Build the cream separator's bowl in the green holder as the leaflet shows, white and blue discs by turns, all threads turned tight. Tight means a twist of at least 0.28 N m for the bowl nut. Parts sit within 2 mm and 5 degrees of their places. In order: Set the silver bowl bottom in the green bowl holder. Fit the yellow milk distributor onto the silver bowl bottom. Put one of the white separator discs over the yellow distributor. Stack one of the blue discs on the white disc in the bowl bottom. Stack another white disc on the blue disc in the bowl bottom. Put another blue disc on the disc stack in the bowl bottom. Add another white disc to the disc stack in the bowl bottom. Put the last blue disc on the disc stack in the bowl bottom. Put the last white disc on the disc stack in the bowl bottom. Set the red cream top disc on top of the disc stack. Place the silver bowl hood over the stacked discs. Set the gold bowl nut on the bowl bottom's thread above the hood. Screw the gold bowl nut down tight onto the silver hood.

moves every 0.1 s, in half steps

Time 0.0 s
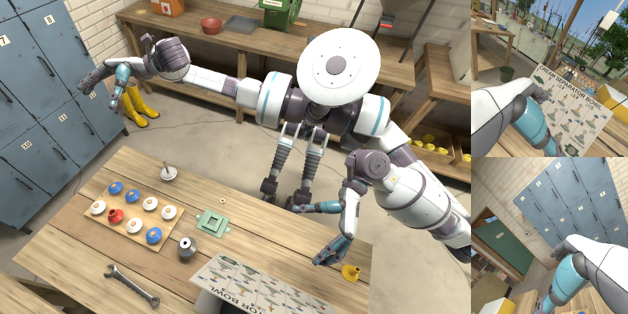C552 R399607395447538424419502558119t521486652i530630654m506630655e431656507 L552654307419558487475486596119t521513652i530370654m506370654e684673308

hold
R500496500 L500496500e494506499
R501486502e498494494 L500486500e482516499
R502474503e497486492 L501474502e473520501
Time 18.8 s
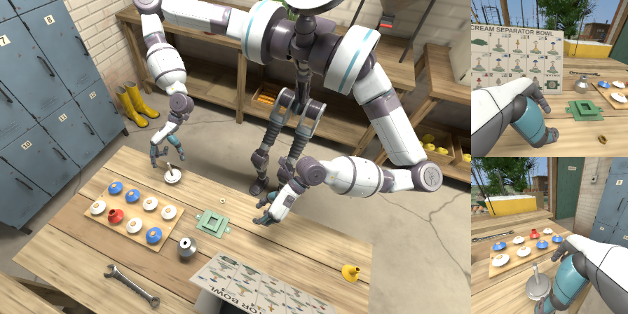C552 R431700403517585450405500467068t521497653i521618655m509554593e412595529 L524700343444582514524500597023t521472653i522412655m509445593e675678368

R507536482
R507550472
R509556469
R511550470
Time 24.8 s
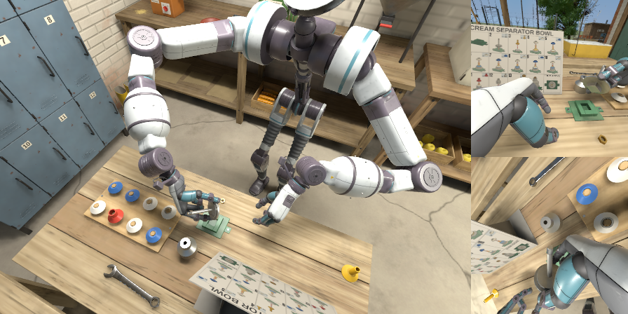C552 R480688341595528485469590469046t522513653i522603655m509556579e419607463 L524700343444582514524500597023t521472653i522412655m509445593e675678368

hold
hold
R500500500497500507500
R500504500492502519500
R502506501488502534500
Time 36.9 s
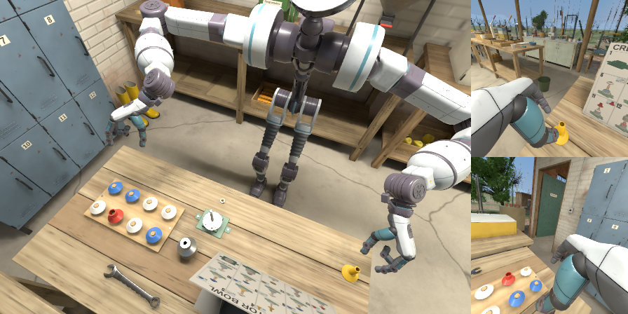C552 R400662397486589456404477484059t521504653i521611655m509555592e413610538 L614693299451584476456500590023t521472653i522412655m509445593e725639400

R488506520
R487508521502502499500
R487510521502504499500
R488512523500504497500
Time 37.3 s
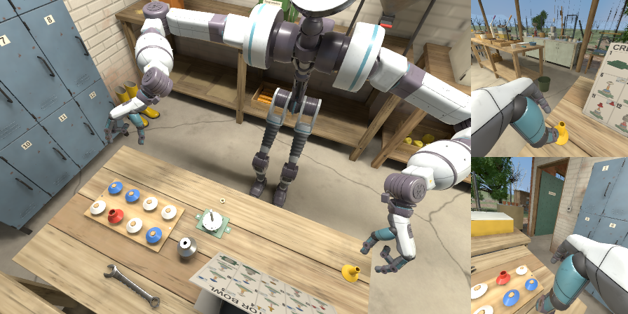C552 R397664401486589457403479486059t521504653i521611655m509555592e414613542 L614693299451584476456500590023t521472653i522412655m509445593e725639400

R489514525500502497500e513528525
R491514523502502496500e515534524
R491516520502502496500e511536522
R494518518501502494500e511536519
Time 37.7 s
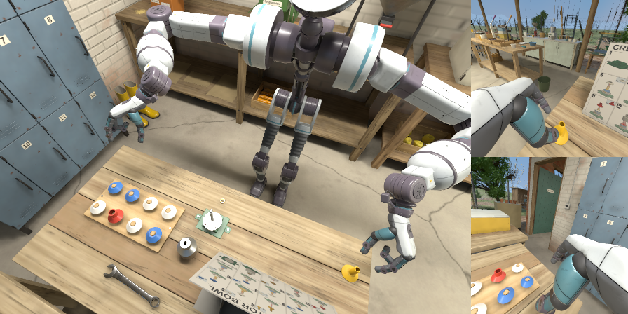C552 R396666405488590457403481487059t521504653i521611655m509555592e416619547 L614692299451584476456500590023t521472653i522412655m509445593e725639400

R497530518501502494500e513546518
R502526514501500494500e513544518
R505526509499498493500e513546515
R508528506499498493500e513548513
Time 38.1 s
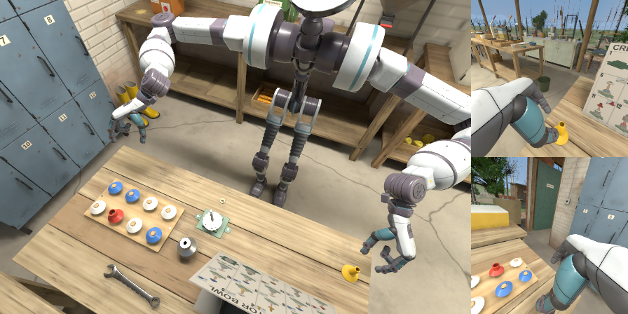C552 R396672408492590458402485487059t521504653i521611655m509555592e419628550 L614693299451584476456500590023t521472653i522412655m509445593e725639400

R514530501498498491500e514554507
R519528495498496491500e513554503
R522532489498494491500e512556495
R527530483496494493500e511558491
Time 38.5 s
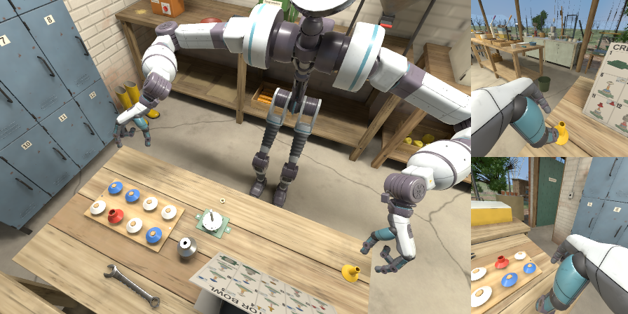C552 R400678407498590456402491485059t521504653i521611655m509555592e421638551 L614693299451584476456500590023t521472653i522412655m509445593e725639400

R531528477496492493500e511560485
R535526471498490491500e510560481
R539524465497490490500e509558477
R543524461495490491500e510558474
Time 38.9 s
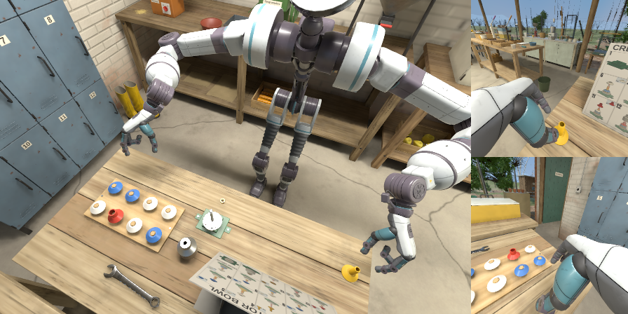C552 R408683401506589455402496479059t521504653i521611655m509555592e423650547 L614693299451584476456500590023t521472653i522412655m509445593e725639400

R546520459495488494500e509556470
R551514455495486494500e509554467
R553512451495486494500e506550461
R554510450495486494500e507546458
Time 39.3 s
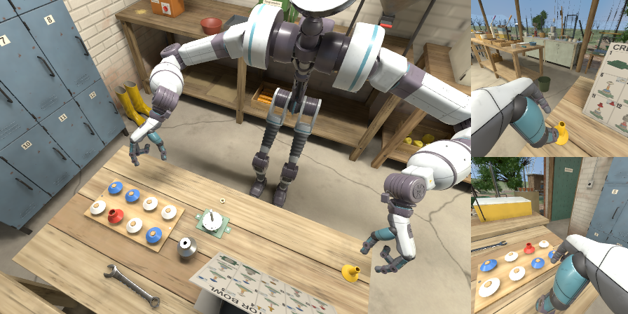C552 R418686392514587453405500470059t521504653i521611655m509555592e425661540 L614693299451584476456500590023t521472653i522412655m509445593e725639400

R554508450495486494500e505542456
R554502450495484494500
R556500451496484495500
R556496451495484497500
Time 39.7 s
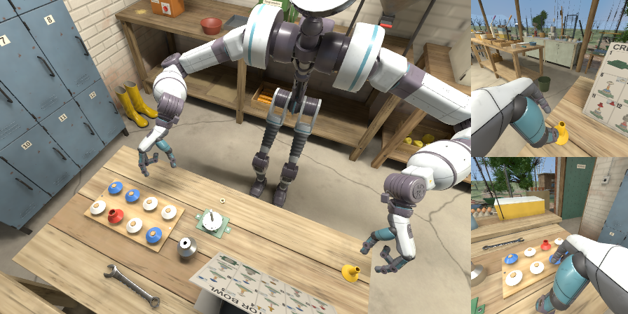C552 R430687382522585453408502460059t521504653i521611655m509555592e426669530 L614693299451584476456500590023t521472653i522412655m509445593e725639400

R553496454495486497500e503526456
R550494456496486498500e501520457
R548492460496488498500e501516457
R547492463496488498500e502516462
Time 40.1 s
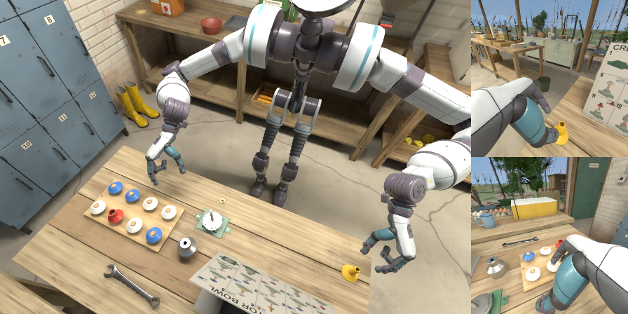C552 R441685373528583452413501452059t521504653i521611655m509555592e426674521 L614693299451584476456500590023t521472653i522412655m509445593e725639400

R543492467496488498500e502514465
R538490471497490500500e503512469
R531492474497492500500e501508473
R526492478497492500500
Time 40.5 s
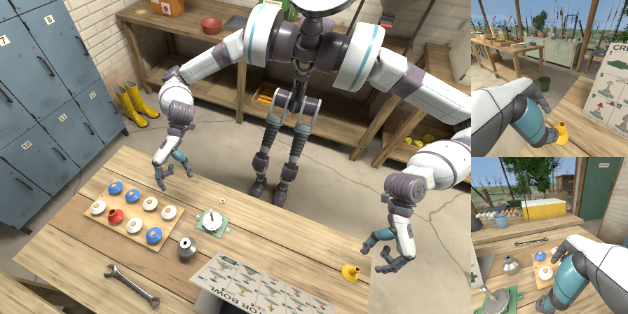C552 R449683367531582453416500445059t521504653i521611655m509555592e427676514 L614693299451584476456500590023t521472653i522412655m509445593e725639400

R521496485
R517494489497496500500
R511498494
R505500496500498500500
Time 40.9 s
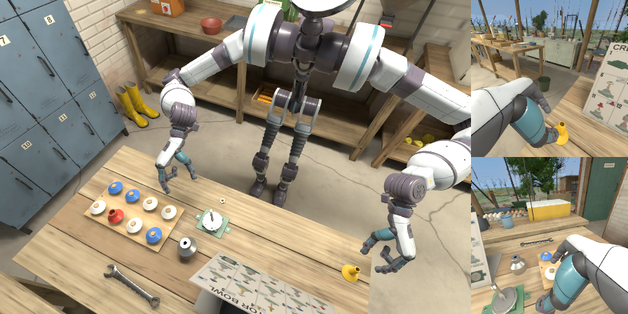C552 R453683364533582453418500443059t521504653i521611655m509555592e427678511 L614693299451584476456500590023t521472653i522412655m509445593e725639400

hold
hold
R500500500
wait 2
L496506498
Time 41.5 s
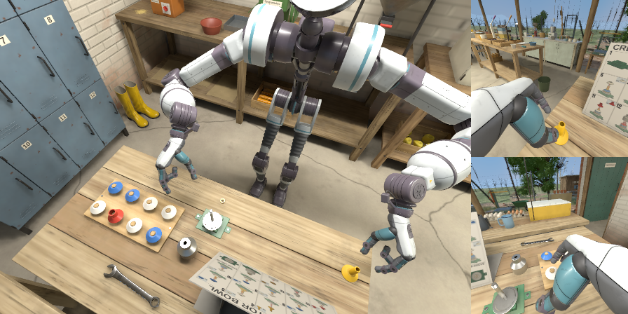C552 R453683364533582453418500442059t521504653i521611655m509555592e427678511 L614693299451584476456500590023t521472653i522412655m509445593e725639400

L492512496
R500500500 L486524493
L483534488
L477544485
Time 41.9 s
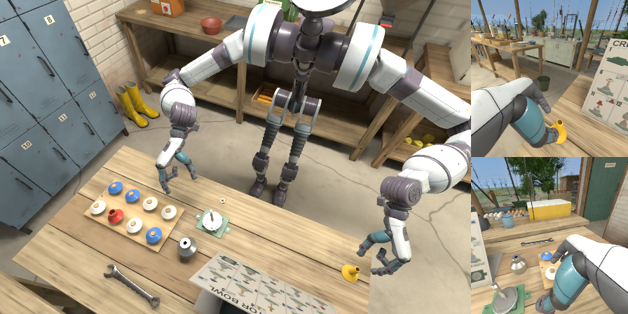C552 R453682364533582453418500443059t521504653i521611655m509555592e427678511 L611697298451584476456500590023t521472653i522412655m509445593e723647399

L474546485e470562491
L474542488
L478536489
L484526493
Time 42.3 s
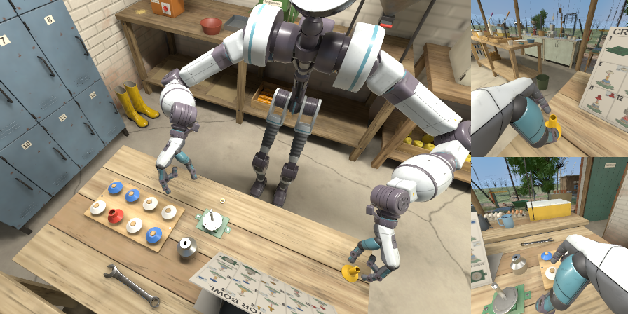C552 R453683364533582453418500443059t521504653i521611655m509555592e427678511 L606705295451584476456500590023t521472653i522412655m509445593e717658398

L492518496
L496508498
hold
hold
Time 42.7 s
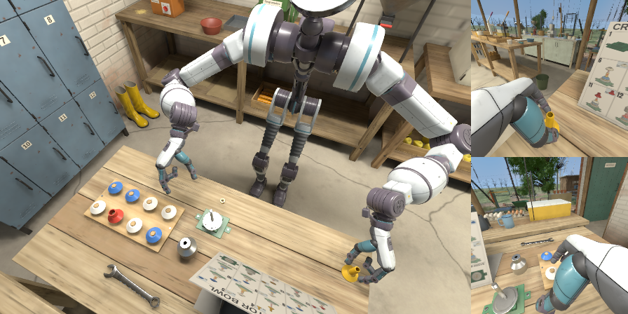C552 R453682364533582453418500443059t521504653i521611655m509555592e427678511 L605708294451584476456500590023t521472653i522412655m509445593e715661398

hold
L502498499t500496500i500505500
Lt500492500i501508500
Lt500489500i501511500
Lt500489500i501506500
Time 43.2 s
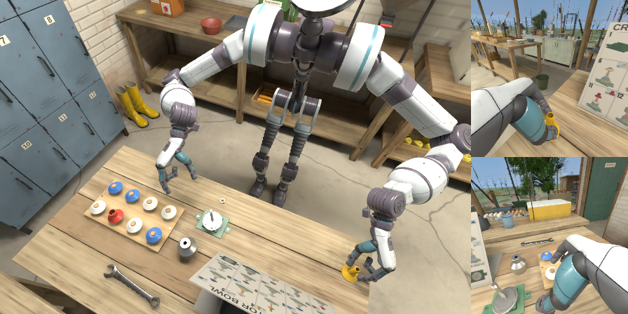C552 R453682364533582453418500443059t521504653i521611655m509555592e427678511 L605708294451584476456500590012t521465653i523420655m509445593e716661398

Lt500495500i501506500
Lt500496500i501505500
Lt500499499i500504499
Lt501495498i501506498m500500498
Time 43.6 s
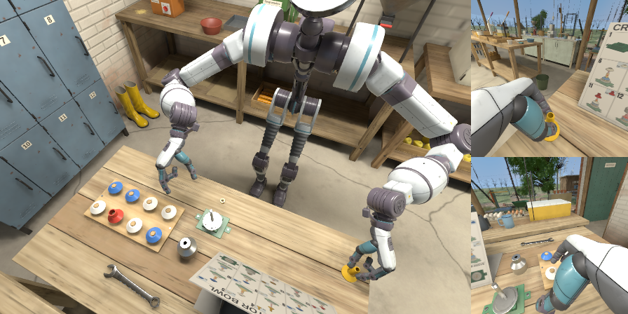C552 R453682364533582453418500443059t521504653i521611655m509555592e427678511 L605708294451584476456500590006t521461654i524424656m509445593e716661398

Lt501491497i501508497m500501496
hold
Lt501491498i501508498m500500496
Lm500500496
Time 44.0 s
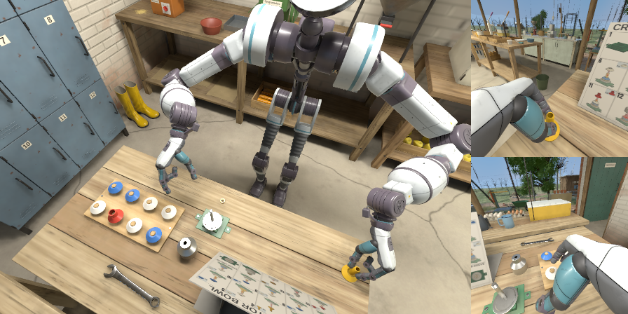C552 R453682364533582453418500443059t521504653i521611655m509555592e427678511 L605708294451584476456500590004t521460653i524425655m509446589e716661398

Lm500500496
Lm500500496
hold
L500492500m500500496
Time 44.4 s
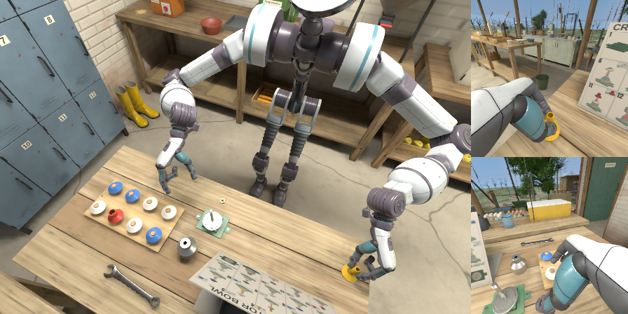C552 R453682364533582453418500443059t521504653i521611655m509555592e427678511 L605708294451584476456500590004t522460653i524425655m509446584e716661398

L500480500
L498464501m500500497
L494450502m500499498
L482446507502502499500
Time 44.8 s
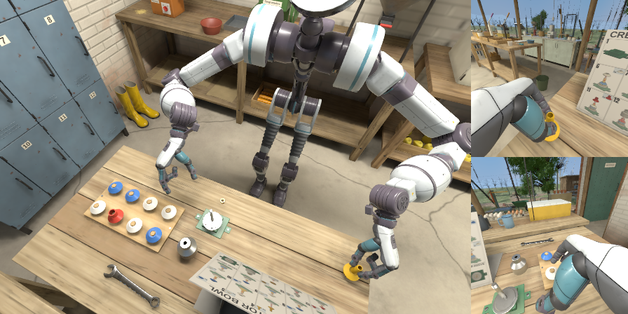C552 R453682364533582453418500443059t521504653i521611655m509555592e427678511 L605701294451584476456500590004t522460653i524425655m509445580e716659397

L465452511502504499500e489500481
L441464520500506500500e472520476
L422472528500508500500e457540470
L407474535500510500500e443554466
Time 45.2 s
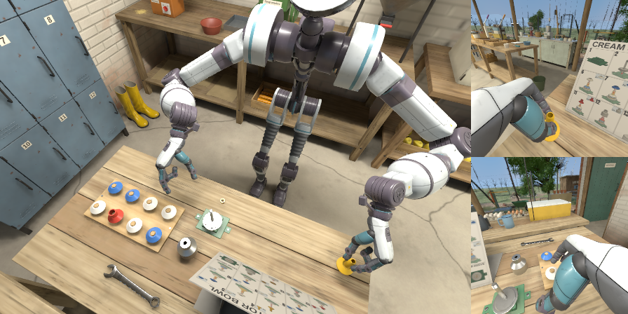C552 R453682364533582453418500443059t521504653i521611655m509555592e427677511 L594693298450584478460500592005t522460653i524425655m509445579e711662392

L400474536500510500500e434556461
L397470536500510500500e427552459
L396472537500512500500e421550459
L396476537501512502500e417546460
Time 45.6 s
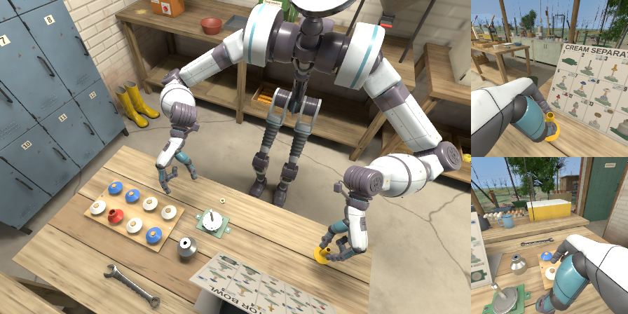C552 R453682364533582453418500443059t521504653i521611655m509555592e427678511 L574687306449584481466500594005t522460653i524425655m509445579e696673384

L396478537501512502500e414542459
L396478537500510500500e410538460
L395480540500510500500e406536461
L395480540500512500500e404530463
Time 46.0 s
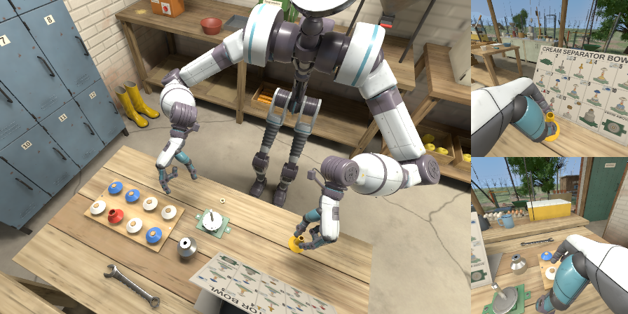C552 R453682364533582453418500443059t521504653i521611655m509555592e427677511 L555684312448584485473500596005t522460653i524425655m509445579e678681376

L394482538500512500500e404526465
L396482537500512500500e401522468
L394482538501510502500e400518471
L395484540501510502500e400514474
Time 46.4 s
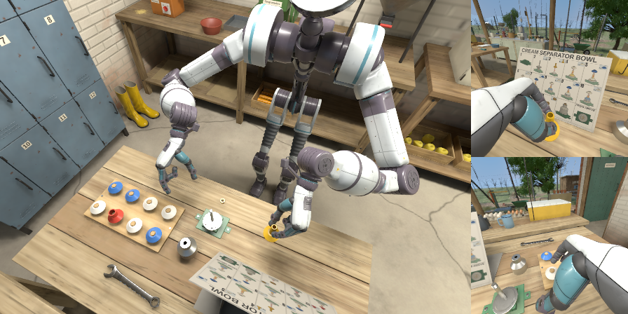C552 R453683364533582453418500443059t521504653i521611655m509555592e427678511 L531680321447584490481500598005t522460653i524425655m509445579e658686369

L394482538500510500500e398510478
L394488538500512500500e399508482
L393488540500512500500e402506485
L394492538498512501500e402504488
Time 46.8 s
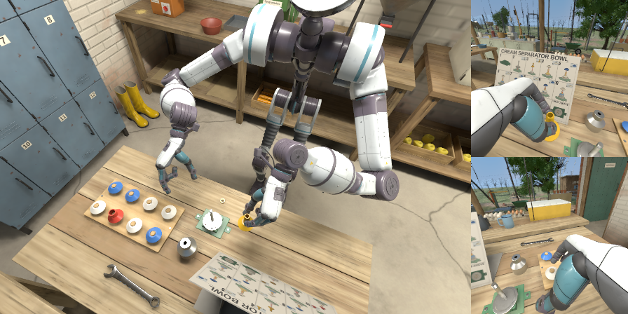C552 R453683364533582453418500443059t521504653i521611655m509555592e427678511 L510677329446584494489500599005t522460653i524425655m509445579e637687364

L394490538498510501500e403500492
L399496537501510502500e408498496
L404494535501510502500e415496498
L425500529500508500500e433498501
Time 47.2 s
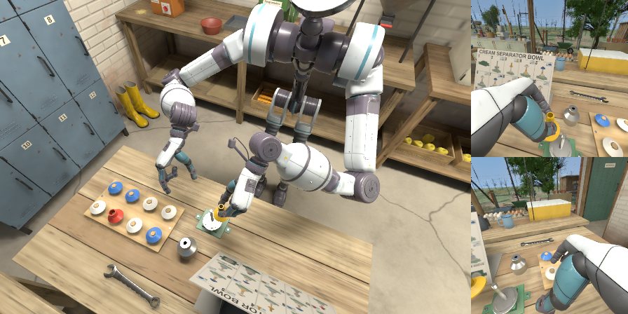C552 R453683364533582453418500443059t521504653i521611655m509555592e427678511 L489675337446584498496500600005t522460653i524425655m509445579e619687363

L448498519498506501500e454498501
L472498510e476498502
hold
hold
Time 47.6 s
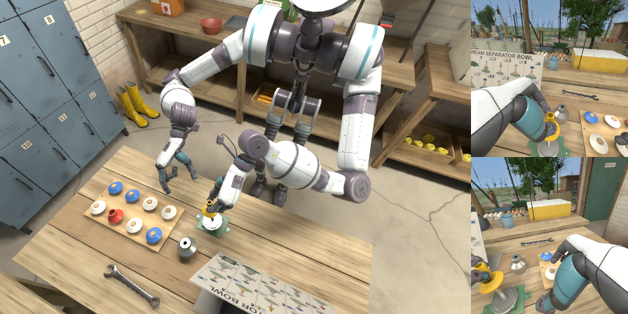C552 R453682364533582453418500443059t521504653i521611655m509555592e427678511 L481675340446584499499500600005t522460653i524425655m509445579e612687363

hold
L500500500
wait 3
L501504502
L501512504
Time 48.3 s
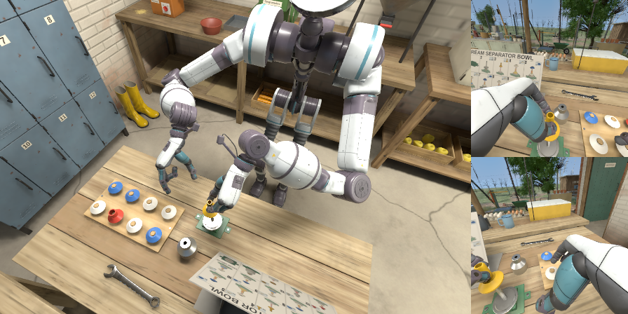C552 R453682364533582453418500443059t521504653i521611655m509555592e427678511 L481675340445584499499500600005t522460653i524425655m509445579e612687363

L501526504
L500534503
L500540500
L502542499
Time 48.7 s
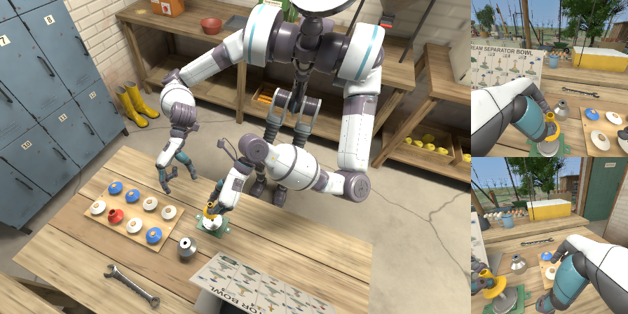C552 R453682364533582453418500443059t521504653i521611655m509555592e427678511 L481681340445584499499500600005t522460653i524425655m509445579e614690366

L503544500e517514512
L501544502e516512510
L500542500e513512510
L500544500e511516514
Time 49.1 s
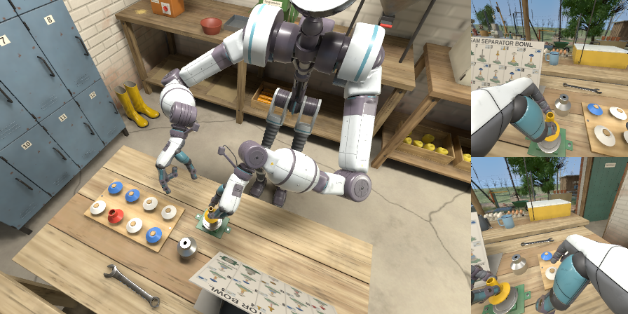C552 R453682364533582453418500443059t521504653i521611655m509555592e427678511 L482690341445584499499500600005t522460653i524425655m509445579e617693368

L500542500e511514514
L500536500
L500528500
L501520502
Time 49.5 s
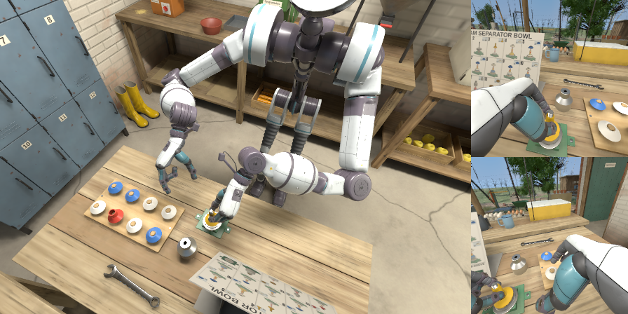C552 R453682364533582453418500443059t521504653i521611655m509555592e427678511 L482698340445584499499500600005t522460653i524425655m509445579e619695371

L501510502i502509497m500499499
L500504500
hold
hold
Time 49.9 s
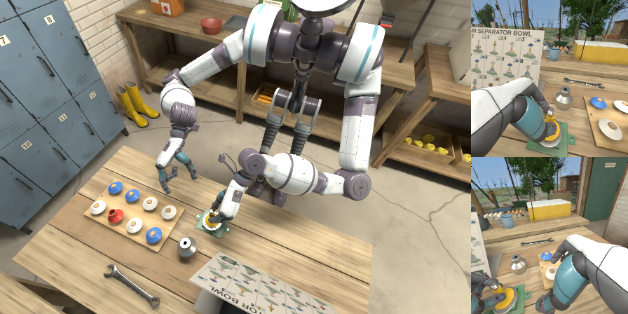C552 R453682364533582453418500443059t521504653i521611655m509555592e427678511 L482699341445584499499500600005t521460653i524425655m509444579e619696371

hold
R492506496500504500500t500504500i500497500 Lt500496499i500504499
R481516495500510500500t500505500i500496500 Lt500499500i500500501
R463532489500518503500t500505500i500495500 Lt500501500i500499500
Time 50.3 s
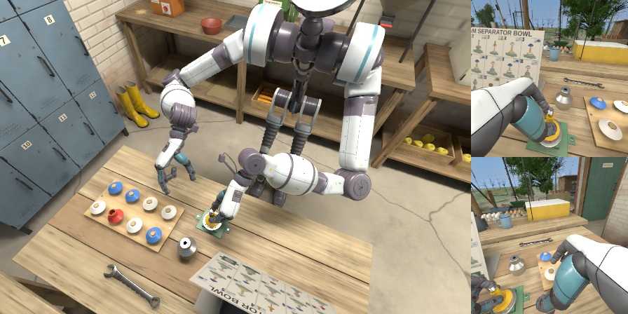C552 R451684364532582452417500445055t521507653i521609655m509555592e428678511 L482699341445584499499500600006t521460653i524424655m509444579e619696371

R449544485501526504500t500505500i500495500 L502498499
R441552482501532504500t500503500i501497500e520532481 L507488499t500501500i500500499
R442550480499532506500t500510500i501491500m500500498 L517474499t500501500i500499500
R454540486499526506500t500501500i500499500m500500501 L531452500t500505500i499495500m500500501
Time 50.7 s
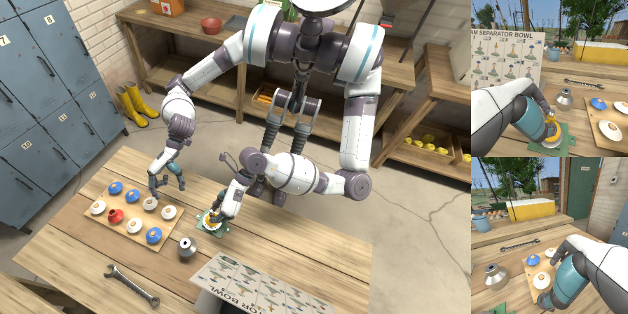C552 R440693360520583448407498462046t521512653i522603655m509555592e432684508 L483697340445584499499500600008t521462653i524423655m509444579e620695371

R471524490500516503500 L545434501t500508500i498492500m500501506e526476478
R486512496i500504500 L559428496501506502500m500500507e546470474
L569438489503512503500m500500507e573472478
R501502502501502502500 L585458477505522509500m500500504e610476489
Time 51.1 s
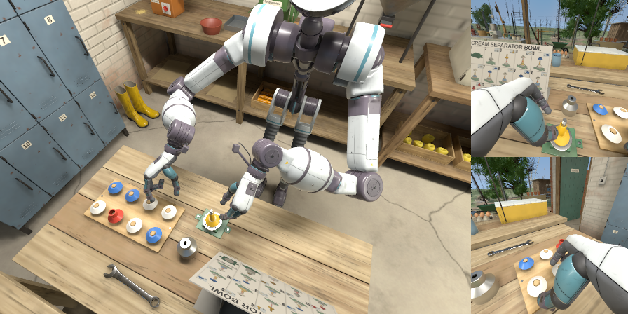C552 R436697358516583446405498469047t521512653i521604655m509555593e433687506 L494684340444583501502500600019t521469653i522415655m509444585e629691366

L597472469503530513500m500500503e643474501
R502500499 L604490466504536515500m499500503e661472512
L600502467506536516500e657466523
L589526470506532516500m500500503e642470533
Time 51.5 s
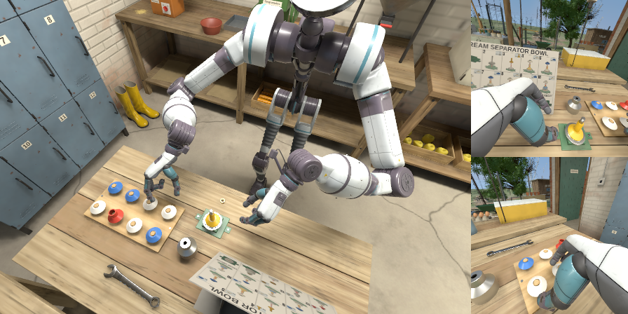C552 R436697358515583446405497469047t521512653i522604655m509555593e433687506 L513681334439578517524499597020t521470653i522415655m508445589e658685368

L576546473504526515500e622472537
L563570479503522510500m500500502e597484539
L552574481502516509500m500501502e573488535
L537564488502512506500
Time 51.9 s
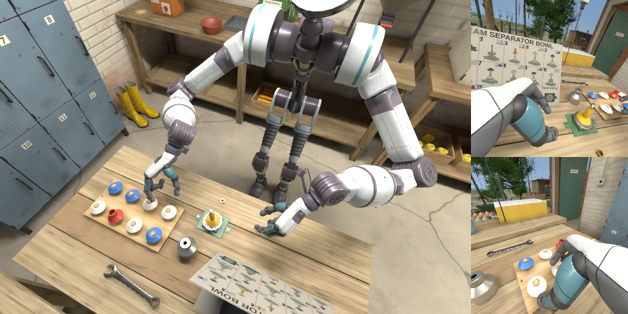C552 R436697358515583446405497469047t521512653i522604655m509555593e433687506 L525690331437573527539499592020t521470653i522415655m509445591e678681375

L522544492501508504500
L510522497
hold
R500500500 L500500500
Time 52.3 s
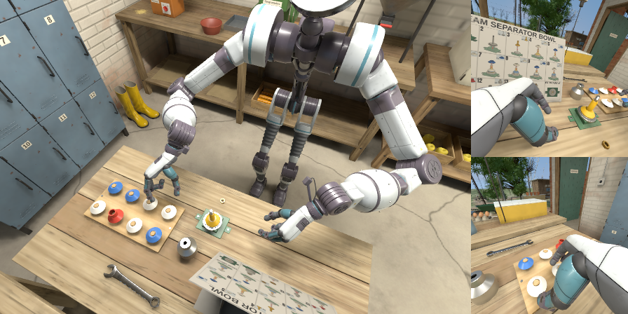C552 R436697358515583446405497469047t521512653i522604655m509555593e433687506 L530697330436571530543500590019t521470653i522415655m509446593e682680378

hold
hold
R502504496
R502512493
R503524485
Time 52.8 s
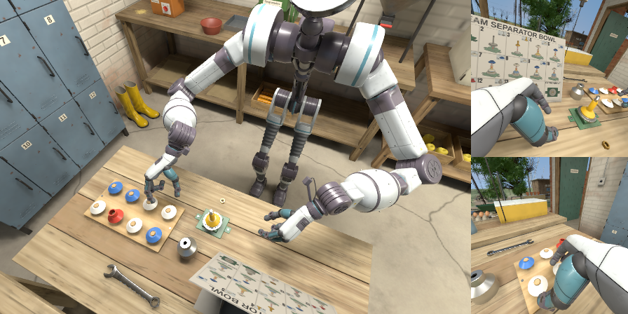C552 R436698357515583446405497469047t521512653i522604655m509555593e434687505 L530697330436571530543500590019t521470653i522415655m509446593e682680378

R505532478
R508540472
R510544471
R507542474e514518483
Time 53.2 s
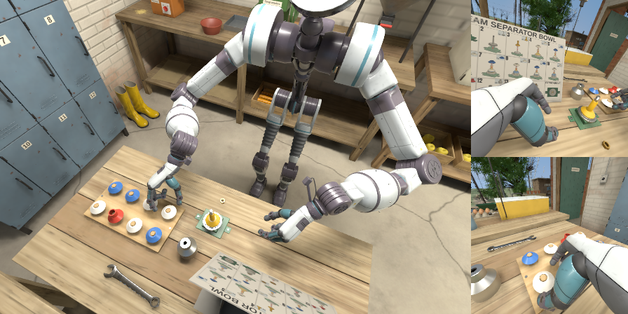C552 R438706352515583447405497469047t521512653i522604655m509555593e438692501 L529697330436571530543500590019t521470653i522415655m509446593e682680378

R505534478e511512485
R503524485
R504516489
hold
